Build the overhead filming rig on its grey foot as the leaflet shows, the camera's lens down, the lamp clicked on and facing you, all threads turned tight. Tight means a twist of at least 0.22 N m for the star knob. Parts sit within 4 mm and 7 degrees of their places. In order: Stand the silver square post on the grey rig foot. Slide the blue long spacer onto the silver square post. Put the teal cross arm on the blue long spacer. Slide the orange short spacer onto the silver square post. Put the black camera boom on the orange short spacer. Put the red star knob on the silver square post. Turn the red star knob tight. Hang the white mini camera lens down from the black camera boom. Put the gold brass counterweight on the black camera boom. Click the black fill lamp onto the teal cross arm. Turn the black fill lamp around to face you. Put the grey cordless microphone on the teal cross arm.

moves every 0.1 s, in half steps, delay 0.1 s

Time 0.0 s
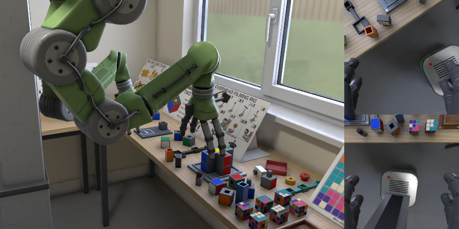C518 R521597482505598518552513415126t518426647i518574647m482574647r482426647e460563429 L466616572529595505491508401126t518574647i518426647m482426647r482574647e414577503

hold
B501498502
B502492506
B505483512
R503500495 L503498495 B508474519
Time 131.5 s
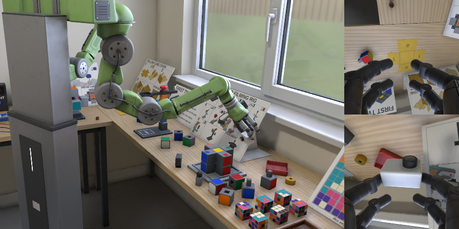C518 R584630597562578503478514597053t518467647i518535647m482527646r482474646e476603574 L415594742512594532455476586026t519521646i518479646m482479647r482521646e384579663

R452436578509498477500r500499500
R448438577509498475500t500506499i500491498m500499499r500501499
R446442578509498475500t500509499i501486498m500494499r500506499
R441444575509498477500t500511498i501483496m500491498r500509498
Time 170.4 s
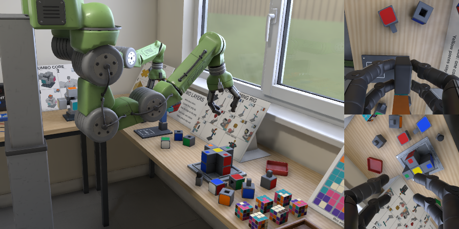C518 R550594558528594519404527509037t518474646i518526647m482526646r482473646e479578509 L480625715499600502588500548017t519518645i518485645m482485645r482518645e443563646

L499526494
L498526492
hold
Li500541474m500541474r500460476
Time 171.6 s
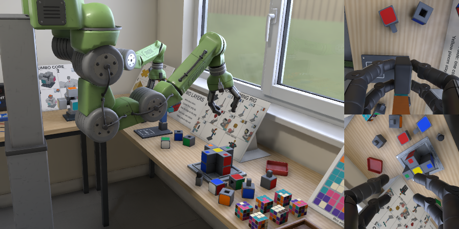C518 R550594558528594519404526509037t518474646i518526647m482526646r482473646e479578509 L481624714499600503587500549017t519518645i518485645m482485645r482518645e443565645

hold
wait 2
L497490497
L497488497
L497486497
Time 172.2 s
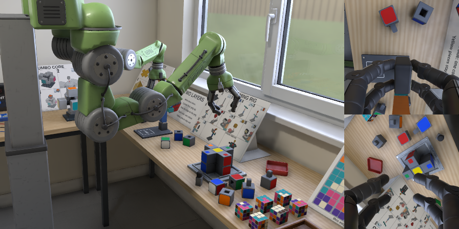C518 R550594558528594519404526509037t518474646i518526647m482526646r482473646e479578509 L480624714499600503587500549017t519518645i518485645m482485645r482518645e443564645

L495484497
L496482499
L496480499
L496478499
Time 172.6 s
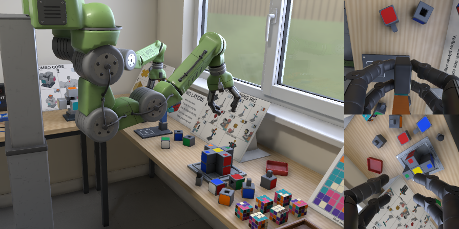C518 R550594558528594519404526509037t518474646i518526647m482526646r482473646e479578509 L480624714499600502587500549017t519518645i518485646m482485646r482518645e443564644

hold
L496480499
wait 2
L496478499
L496476499
L496474501
L496472501
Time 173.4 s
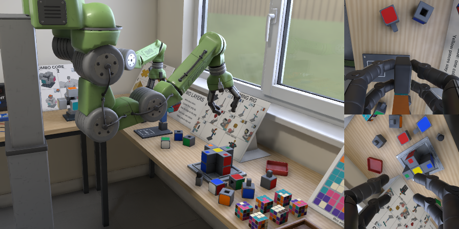C518 R550594558528594519404526509037t518474646i518526647m482526646r482473646e479578509 L480623714499600502587500549017t519518645i518485646m482484646r482518645e443564644

hold
L496474499
hold
hold
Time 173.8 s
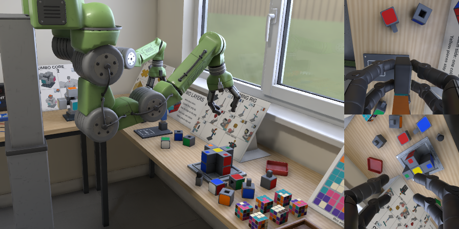C518 R550594558528594519404527509037t518474646i518526647m482526646r482473646e479578509 L480621714499600503587500549017t519518645i518485646m482485646r482518645e443563645

hold
L498490498
hold
hold
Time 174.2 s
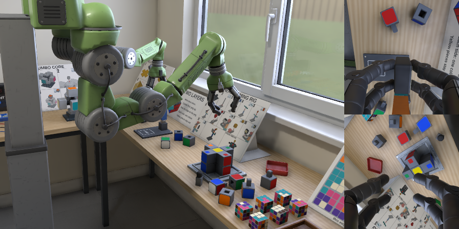C518 R550594558528594519404526508037t518474646i518526647m482526646r482473646e479578509 L480621714499600503587500549017t519518645i518485646m482485646r482518645e443563645

hold
hold
L497500497
L497510497
L497518495
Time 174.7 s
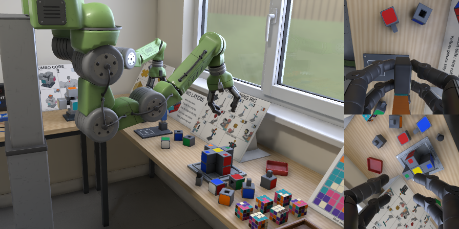C518 R550594558528594519404526509037t518474646i518526647m482526646r482473646e479578509 L480622714499600503587500549017t519518645i518485646m482485646r482518645e443563645

L497516497
hold
L499504494
hold
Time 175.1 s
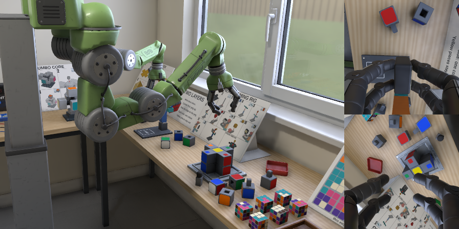C518 R549594558528594519404527508037t518474646i518526647m482526646r482473646e479578509 L480624714499600503587499549017t519518645i518485646m482485646r482518645e443565644

hold
L499500494t500485494i500523490m500523490r500477491
L497498497t499500500i500501500m500501500r500499500
L497498497t500501500i500499500m500499500r500501500
Lt500501500i500499500m500499500r500501500
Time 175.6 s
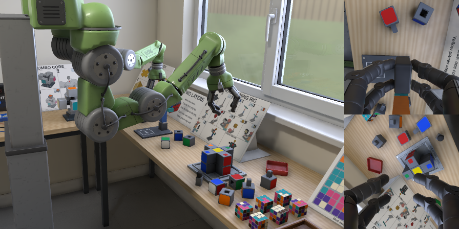C518 R550594558528594519404526509037t518474646i518526647m482526646r482473646e479578509 L480624714499600503587500549020t518520646i518484646m482483646r482519646e443565645

Lt500501500i500499500m500499500r500501500
Lt500502500i500498500m500498500r500501500
Lt500509500i500487500m500488500r500509500
L501496494t500511500i500487500m500487500r500512500
L502496491502502500500t500507500m500490500r500509500 B501501501
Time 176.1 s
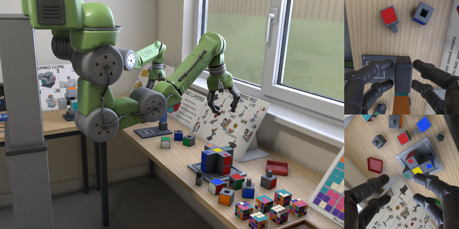C518 R550594558528594519404526509037t518474646i518526647m482526646r482473646e479578509 L480624714499600503587500549035t518527646i518476647m482476646r482525646e443565644

L505498487r500503500 B501503503
L510500481500502500500 B502504505
L514498479 B503506507
L519498473500502500500 B504507508
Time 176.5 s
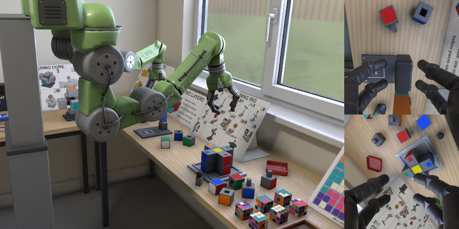C518 R549594560527594520404527508037t518474646i518526647m482526646r482473646e479578511 L480624713499600504587499549046t518531646i518469647m482469646r482531646e443567644

L524498468500504500500 B504509509
L527498463500506500500 B505510511
L528496461500506500500 B506511512
L531498456498506500500 B506511513
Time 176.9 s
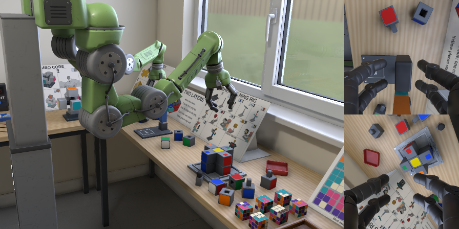C518 R548594569527594520404526505037t518474646i518526647m482526646r482473646e480578517 L480624714499600504587499549046t518531646i518469647m482469646r482531646e441570645

L535498453498506500500 B506512514
L538498451500506500500 B507514515
L540498448500506500500 B507515516
L538500449500506500500 B507515517
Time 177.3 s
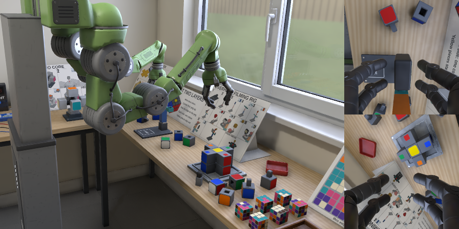C518 R546594581526594521404526501037t518474646i518526647m482526646r482473646e480578526 L481624713499600504587499549046t518531646i518469647m482469646r482531646e440572647

L539498446500506500500 B507514517
L541498444500506500500 B508515517
L541496444498506500500 B508515517
L542498448498506500500 B507515517
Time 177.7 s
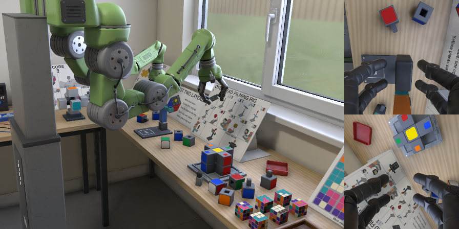C518 R543594595525594523404527496037t518474646i518526647m482526646r482473646e480578537 L480624713499600504587499549046t518531646i518469647m482469646r482531646e437576648

L540500448498506500500 B507514516
L538498449500508500500 B507514515
L536496451500506498500 B507513515
L535496453500506498500 B506513515
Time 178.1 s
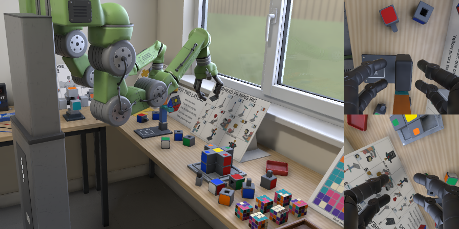C518 R540594609524594524404526491037t518474646i518526647m482526646r482473646e480578547 L481624713499600504587499549046t518531646i518469647m482469646r482531646e435577651

L531498456500506500500 B506512514
L528500461 B506511512
L525498466500504500500 B505510510
L524496468500504500500 B504508509
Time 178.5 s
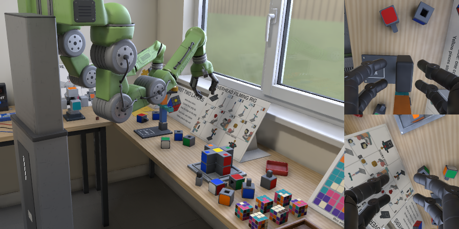C518 R537594619523594525404527487037t518474646i518526647m482526646r482473646e479578556 L480624714499600504587499550046t518531646i518469647m482469646r482531646e432579653

L519498473500504500500 B504507508
L515498476 B503506507
L513496483 B502504505
L506498488 B501502503
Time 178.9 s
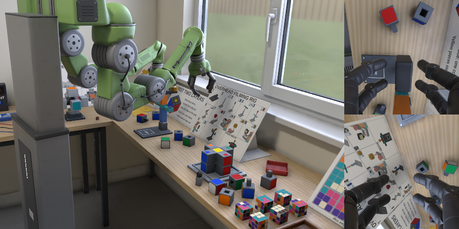C518 R535594625522594525405526485037t518474646i518526647m482526646r482473646e478578561 L480624714499600504587499549046t518531646i518469647m482469646r482531646e431579655

L502496491500502500500
hold
hold
hold
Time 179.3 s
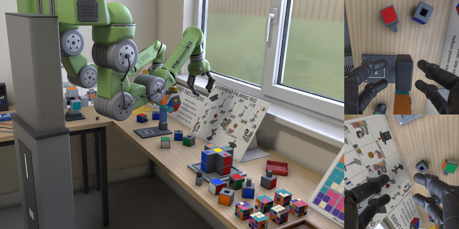C518 R534594626522594525405526485037t518474646i518526647m482526646r482473646e478578562 L480624713499600504587499549046t518531646i518469647m482469646r482531646e431579655

hold
R490498508501488496500t500501500i500498499m500499500r500501500 Li500502500m500501500
R480498521502474489500t500505500i500494499m500496500r500505500 L498500500498500498500t500496500i500505500m500505500r500496500
R469498536502458483500i500495500 L498500502
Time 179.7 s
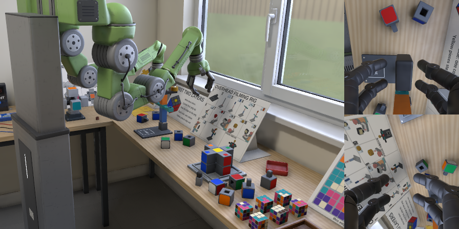C518 R533594628523594527406529479035t518474646i518525646m482526646r482473646e478578562 L480624713499600504587499549045t518531646i518470647m482470646r482531646e431579655

R459498548501446477500t500505500i500496500m500496500r500505500 L498498502498500498500r500496500
R455496555502440473500t500505500i500496500m500496500r500505500 L498500502i500504499m500504499r500497500
R455496555502438471500t500505500i500495500m500496500r500505500 L498500502498500500500t500491498i500514496m500513496r500487497
R457498555501440469500t500505500m500496500r500505500 L498500502498500500500t500500501i500501500m500501500r500499500
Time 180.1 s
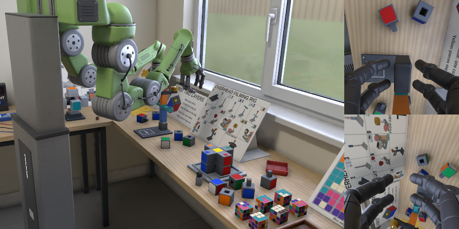C518 R525593639526589537428543446022t518481646i518520646m482521646r482480646e474581563 L480625714500600502587500549036t518527646i518476646m482476646r482526646e431579656

R457498555503440469500t500505500i500496500m500496500r500505500 L500498500498500498500t500494499i500507498m500507498r500492498
R455496555503442467500t500505500i500495500m500496500r500505500 L500500498t500503501i500493502m500493502r500506502
R455498555502444463500t500505500m500496500r500505500
R455498555501444461500t500505500i500495500m500496500r500505500 L498498498
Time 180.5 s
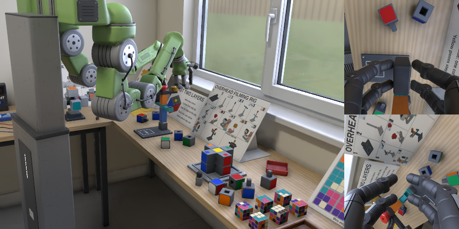C518 R516593652528582549470556423011t518488646i518514646m482516646r482486647e469585564 L480625715500600500587500549029t518524646i518479645m482478645r482522646e431578657

R457498555501446459500t500505500i500495500m500496500r500505500e484524512 Le500498502
R457496555501448457500t500505500i500495500m500496500r500505500
R455496555501448457500t500504500i500495500m500496500r500505500
R457496555500450455500i500495500m500496500r500505500
